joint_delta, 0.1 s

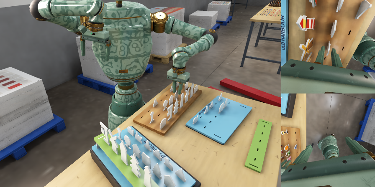R joints 124 24 -96 101 -112 122 -130, 438 -105 312, 2 -16 -99, -28 -95 15, 110. L joints 63 68 -71 123 105 -103 47, 384 309 66, 0 0 -100, -62 -78 0, 22. Torso joints 320. Base. Camera 1323 88 627, -86 1 -52, 3 100 -3

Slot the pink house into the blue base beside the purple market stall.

L495500500499491507496500 B500500500
